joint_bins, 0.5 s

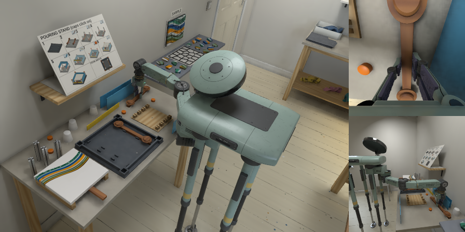R joints 59 97 -93 56 -83 92 -100, 799 -341 840, 0 0 -100, 99 12 0, 23. Torso joints 610. Base. Camera -247 1093 2085, 36 -70 -62, -84 -53 11

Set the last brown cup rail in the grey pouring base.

133 135 134 139 133 134 129 33 128 128 128 128
